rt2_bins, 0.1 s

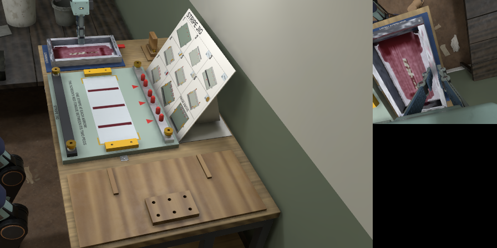R 443 425 39, 0 0 -100, -1 100 0, 15. Base. Camera 251 -1200 943, 31 71 -63, 94 -31 12

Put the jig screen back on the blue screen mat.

0 128 128 126 128 128 128 255 128 128 128
